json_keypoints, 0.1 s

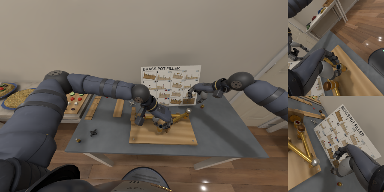R 540 -221 182, 0 0 -100, 71 70 0, 32, tips 15 23 124, 24 70 125, 6 70 125, -10 41 66, -21 39 60. L 363 -36 149, 0 0 -100, 4 100 0, 22, tips 15 -28 124, 23 -65 126, 6 -66 125, -10 -40 63, -21 -39 57. Base. Camera 129 13 610, 67 11 -73, 16 -99 0
{"right": {"points": [539.6, -221.0, 302.4, 521.5, -238.9, 182.3, 558.3, -202.4, 182.6], "thumb": [15.0, 23.3, 124.4], "index": [23.8, 70.1, 125.1], "middle": [6.4, 70.3, 125.4], "ring": [-9.8, 40.7, 65.8], "little": [-21.4, 39.3, 59.6]}, "left": {"points": [362.8, -36.2, 269.1, 363.7, -15.0, 149.1, 362.2, -57.5, 149.2], "thumb": [15.4, -28.0, 124.5], "index": [23.4, -65.3, 125.5], "middle": [6.1, -65.7, 125.2], "ring": [-9.8, -40.1, 63.0], "little": [-21.3, -39.0, 56.9]}, "base": [0.0, 0.0, 0.000]}

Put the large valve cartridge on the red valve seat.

{"right": {"points": [542.6, -225.7, 300.3, 525.4, -242.7, 180.2, 560.3, -208.1, 180.4], "thumb": [15.0, 26.3, 123.4], "index": [23.8, 69.1, 125.1], "middle": [6.4, 68.3, 124.4], "ring": [-9.9, 40.1, 66.1], "little": [-21.2, 39.4, 59.7]}, "left": {"points": [362.7, -35.3, 273.0, 363.8, -14.2, 153.0, 362.3, -56.5, 153.0], "thumb": [15.6, -28.8, 124.1], "index": [23.4, -65.4, 125.5], "middle": [6.1, -65.3, 125.2], "ring": [-9.8, -40.1, 65.0], "little": [-21.3, -39.0, 58.9]}}
